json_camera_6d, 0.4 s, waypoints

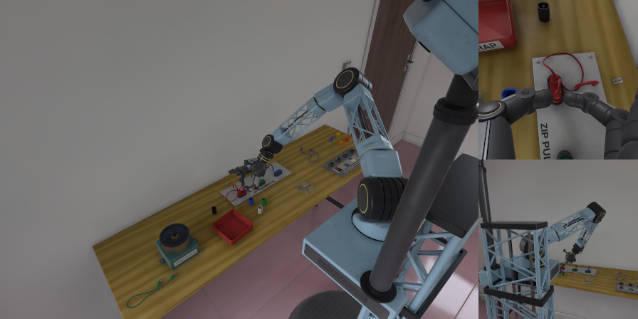R 25 147 1490, -52 81 26, -47 -52 71, 13, tips 0 -19 158, 30 122 159, 0 17 160, -30 123 158. Base. Camera 1051, -5 -81 -59
{"arm": {"position": [0.025, 0.147, 1.490], "rotation": [-0.714, -0.250, -0.654, -0.467, -0.525, 0.712], "gripper": 0.013, "thumb": [0.000, -0.019, 0.158], "index": [0.030, 0.122, 0.159], "middle": [0.000, 0.017, 0.160], "ring": [-0.030, 0.123, 0.158]}, "base": [0.000, 0.000, 0.000]}

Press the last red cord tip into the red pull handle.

{"arm": {"position": [0.026, 0.145, 1.489], "rotation": [-0.837, 0.014, -0.547, -0.468, -0.537, 0.702], "gripper": 0.013, "thumb": [0.000, -0.020, 0.158], "index": [0.030, 0.125, 0.157], "middle": [0.000, 0.017, 0.161], "ring": [-0.030, 0.125, 0.156]}, "base": [0.000, 0.000, 0.000]}
